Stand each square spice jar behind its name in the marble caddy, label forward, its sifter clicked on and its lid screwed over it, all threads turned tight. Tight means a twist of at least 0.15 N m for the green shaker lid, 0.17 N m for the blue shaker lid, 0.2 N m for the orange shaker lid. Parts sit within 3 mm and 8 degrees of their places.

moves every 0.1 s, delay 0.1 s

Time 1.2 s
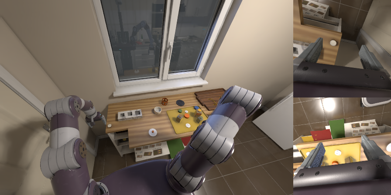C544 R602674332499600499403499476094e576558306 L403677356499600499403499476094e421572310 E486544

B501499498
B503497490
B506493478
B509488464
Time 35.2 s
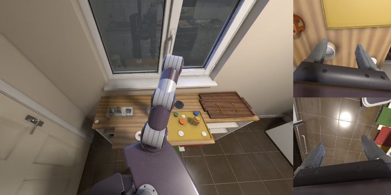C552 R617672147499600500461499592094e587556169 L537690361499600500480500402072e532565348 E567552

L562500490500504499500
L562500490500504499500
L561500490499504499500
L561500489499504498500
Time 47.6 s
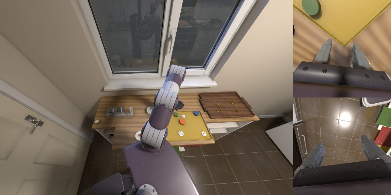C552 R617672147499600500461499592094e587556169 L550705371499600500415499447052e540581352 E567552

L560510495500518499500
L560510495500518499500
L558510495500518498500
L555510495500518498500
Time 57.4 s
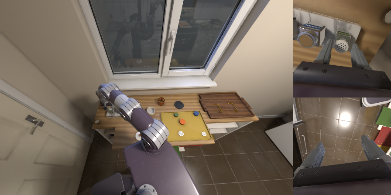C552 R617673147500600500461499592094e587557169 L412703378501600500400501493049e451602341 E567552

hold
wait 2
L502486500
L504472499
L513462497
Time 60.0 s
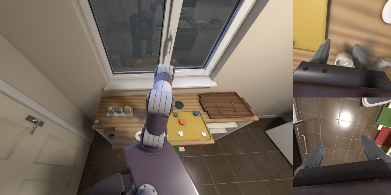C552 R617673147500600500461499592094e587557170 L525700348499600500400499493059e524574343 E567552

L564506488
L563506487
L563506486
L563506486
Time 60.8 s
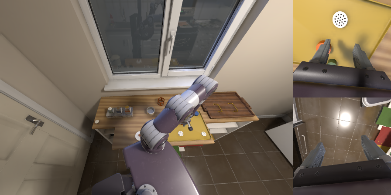C552 R617673147499600500461499592094e586557170 L576707335500600499400500493059e568581330 E567552

L564506484
L561508483
L561508484
L560508485
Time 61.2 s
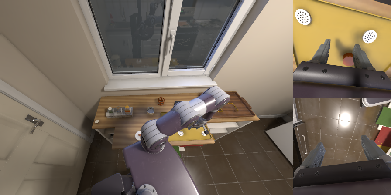C552 R617672147499600501461499592094e586556170 L603709329499600501400499493059e578588318 E567552

L557508485499500498500
L544510488
L528511492
L513507496
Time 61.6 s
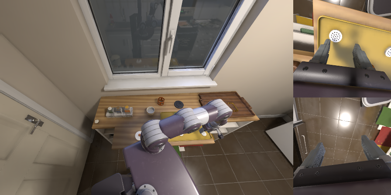C552 R616672147499600501461499592094e585556170 L626713323499600501400499493059e584602311 E567552

hold
L500500500
hold
hold
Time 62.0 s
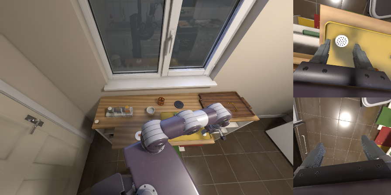C552 R616672147499600501461499592094e585556170 L630715322500600500400500493059e585606310 E567552

hold
hold
L498499501
L497499501
hold
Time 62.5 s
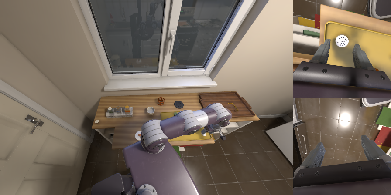C552 R616672147499600501461499592094e585556170 L630715322500600500400500493059e585606310 E567552

hold
hold
L499510502
L499520504
L499524504
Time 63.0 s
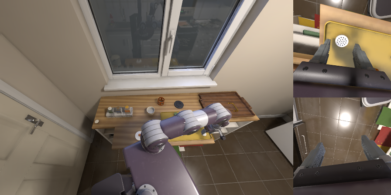C552 R617672147499600501461499592094e586556170 L630716322500600500400500493059e585607310 E567552

L499521502
L499513500
hold
hold
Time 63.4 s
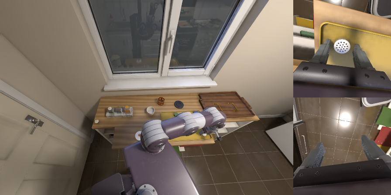C552 R616672147499600501461499592094e585556170 L630725323500600500400500493059e584617310 E567552

L498499500500501500470
hold
hold
L499499501
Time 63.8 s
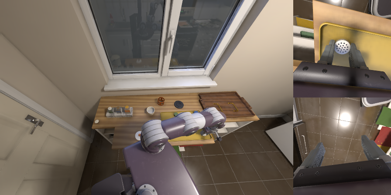C552 R617672147499600501461499592094e586556170 L630725323500600500400500494038e585617310 E567552

hold
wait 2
L493488502
L485478504
L467478510500499500500
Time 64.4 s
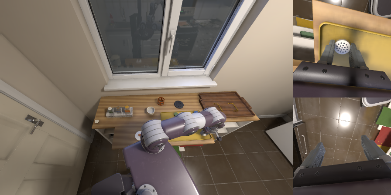C552 R616672147499600501461499592094e585556170 L629724323500600500400500494038e584614311 E567552

L448485515
L438489517
L437489517
L437489517
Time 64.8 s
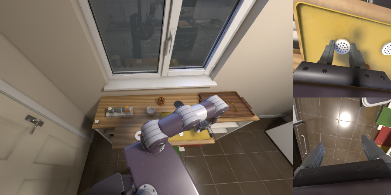C552 R616672147499600501461499592094e585556170 L611717329501600500400501493038e580598317 E567552

L437490517
L437490517
L436490517500499501500
L436490517
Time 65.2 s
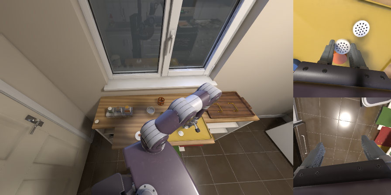C552 R617672147499600501461499592094e586557170 L585712336501600500400501493038e571587328 E567552

L437491517
L437491517
L437490517
L438490517
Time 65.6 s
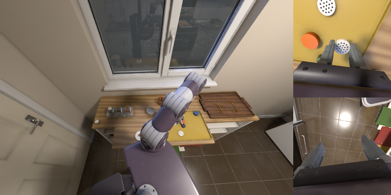C552 R617672147499600501461499592094e586557170 L559708343501600500400501492038e556582341 E567552

L438490517
L437490517
L437490517501499502500
L438490516
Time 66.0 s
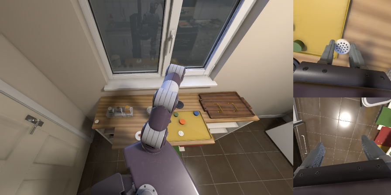C552 R617672147499600501461499592094e586557170 L534704350502600499400501492038e533578352 E567552

L438490516
L437490517500500501500
L437490516
L438490516
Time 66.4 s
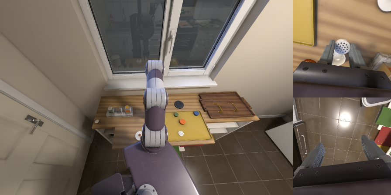C552 R617672147499600501461499592094e586557170 L508700357501600500400501492038e507574354 E567552

L439490517
L439490518500499500500
L437489518
L437490517
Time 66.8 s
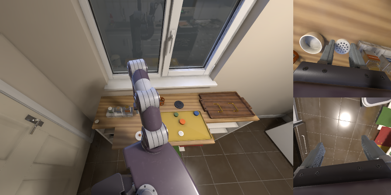C552 R617672147499600501461499592094e586557170 L483696364501600500400501491038e487571350 E567552

L437490516
L437490516
L438490517
L439490517
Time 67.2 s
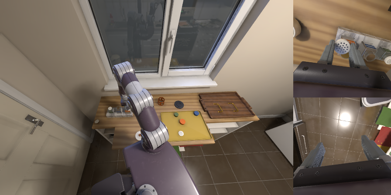C552 R617672147500600501461499592094e587557170 L457692371501600500400501491038e472573345 E567552

L443493515
L460503510
L478513506
L491511503
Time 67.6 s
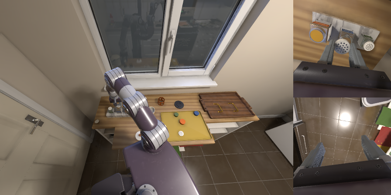C552 R617672147500600501461499592094e587557170 L435690377501600499400501491038e463580343 E567552

hold
L500499500
hold
hold
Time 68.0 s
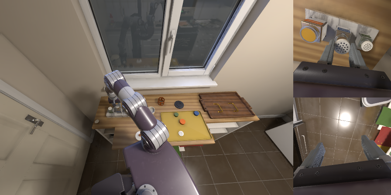C552 R617672147500600500461499592094e587557170 L432693378500600500400500491038e461583344 E567552

hold
hold
L502499499
hold
hold
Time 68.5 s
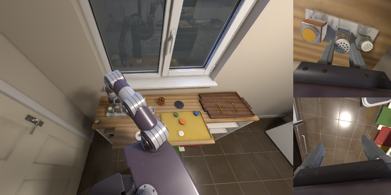C552 R617672147500600500461499592094e587557170 L433693378500600500400500491038e461583344 E567552

hold
L500507500
L500515500
L501516500
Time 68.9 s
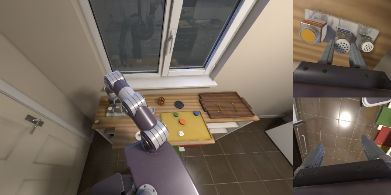C552 R617672147500600501461499592094e587557170 L433696378500600499400500491038e460586345 E567552

L501513500
L501512499
L501511499
L501510499
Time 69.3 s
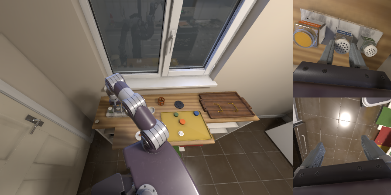C552 R617672147500600501461499592094e587557170 L432700379500600500400500491038e460589346 E567552

hold
hold
L501505499
L501501499
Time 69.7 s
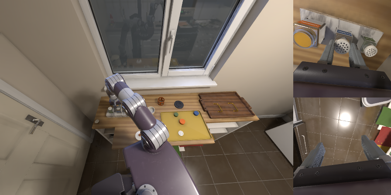C552 R617672147499600501461499592094e586557170 L432700379500600500400500491038e459589346 E567552

L501497499
L501494499
L501493499
hold
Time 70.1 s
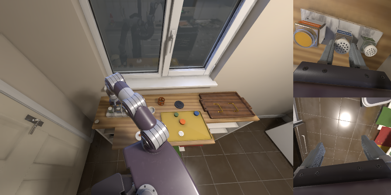C552 R617671147500600500461500592094e587556169 L433699378500600500400500491038e460588345 E567552

hold
hold
L500502500
L500504500500499500516
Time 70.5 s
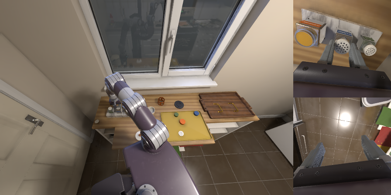C552 R617672147500600500461499592094e587556170 L433699378500600500400500491038e460587345 E567552

L501503500
L501500499
hold
hold
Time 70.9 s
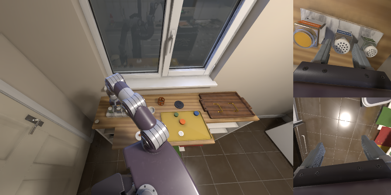C552 R617672147500600500461499592094e587557170 L433700378500600500401500490054e460589345 E567552

hold
L500486500
L503474499
L517474494
L533482488500500500510
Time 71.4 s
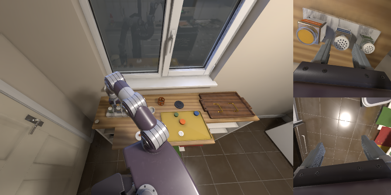C552 R617672147500600500461500592094e587556170 L434694378500600500401500490054e463581344 E567552

L546493483
L555503480
L558509479
L558509479
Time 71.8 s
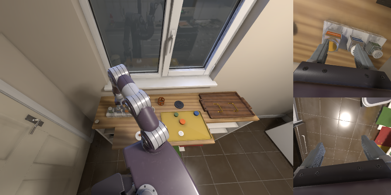C552 R617672147500600500461499592094e587556170 L450692372499600501401499490064e469574344 E567552

L558509479
L558509479
L558509479
Re499500500 L558509478e536503516
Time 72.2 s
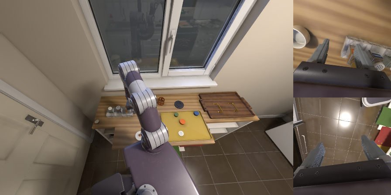C552 R617672147500600500461500592094e587557170 L474696363499600501401499490064e481571348 E567552

Re499500500 L557509479e540505517
L557509480
L559509479
L559509478
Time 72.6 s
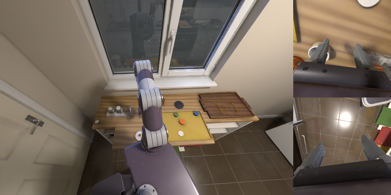C552 R617673147500600500461499592094e586558170 L499701354499600500401499490064e499574354 E567552

L558509479
L558510478
L558509479
L558509479
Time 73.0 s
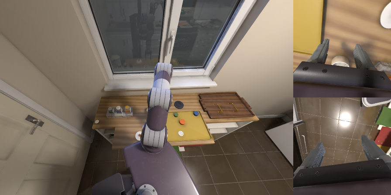C552 R617673147499600500461499592094e586558170 L523705345499600500401499490064e525579354 E567552

L558509479
L557510479
L557509479
L558509479
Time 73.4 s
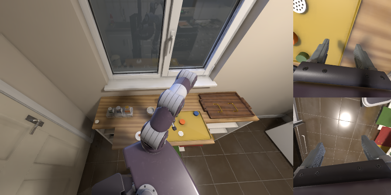C552 R617673147499600500461499592094e586558170 L547709336499600501401499490064e552582342 E567552

L557509479
L553509481
L541510485
L527510491
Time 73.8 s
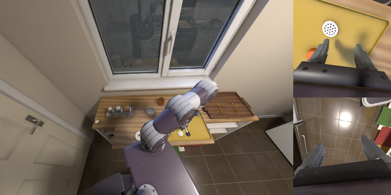C552 R617673147499600500461499592094e586558170 L570713327499600501401499490064e569586326 E567552

L513507497
L505503500
hold
hold
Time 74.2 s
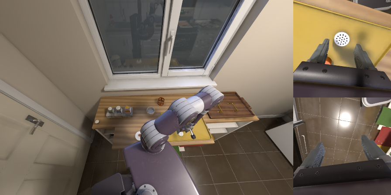C552 R617673147499600501461499592094e586558170 L577716324499600500401499490064e573589322 E567552

hold
hold
L498499501
hold
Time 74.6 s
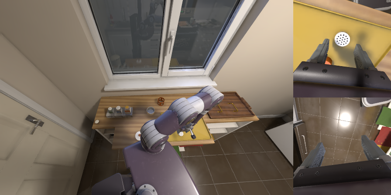C552 R617673147499600501461499592094e586558170 L578716324500600500401500490064e573589322 E567552

hold
hold
L499510499
L500521498
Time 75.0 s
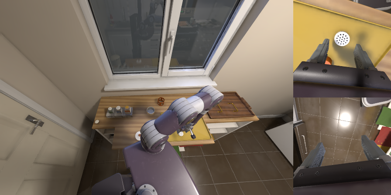C552 R617673147499600501461499592094e586558170 L578716325500600501401500490064e573589322 E567552

L500524499
L499521500
L498512500
L498504500
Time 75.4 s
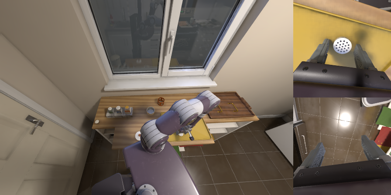C552 R617673147499600501461499592094e586558170 L577726324499600500401499490064e575598323 E567552

hold
L499499500501500500470
hold
hold
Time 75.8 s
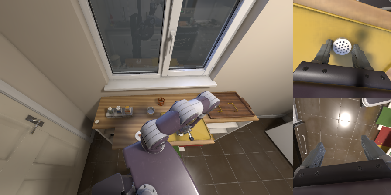C552 R617673147499600501461499592094e586558170 L578726324500600501401500490045e575599323 E567552

hold
hold
hold
L496487502
L491474504
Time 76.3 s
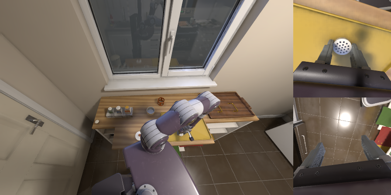C552 R617673147499600501461499592094e586558170 L577724324500600501401500490044e575598323 E567552

L474471511
L456476518
L446481523
L442485525
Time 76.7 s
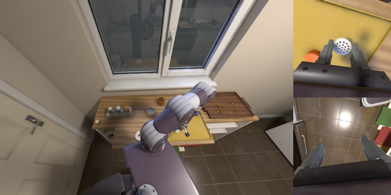C552 R617673147499600501461499592094e586558170 L565714330500600501400500490044e568589329 E567552

L441487524
L441486524
L440486524
L440486524
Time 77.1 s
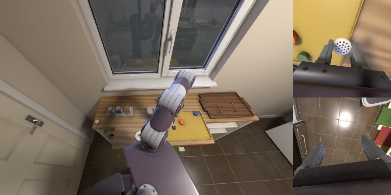C552 R617673147499600501461499592094e586558170 L541709340501600500401501490044e548583345 E567552

L441486524
L441486524
L441486524
L442486524
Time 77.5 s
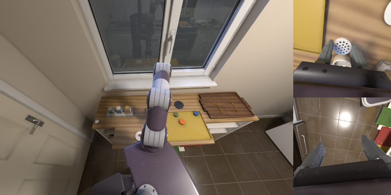C552 R617673147499600501461499592094e586558170 L517703350501600501401501490044e520577354 E567552

L442486524
L443486524
Re501500500 L442486524e458492486
L442486525e462494486
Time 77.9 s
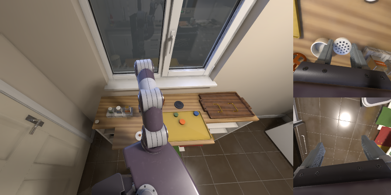C552 R617673147500600501461499592094e586558170 L494697360500600501400500490044e497572352 E567552

L441486524
L441486524
L441486524
L445487523
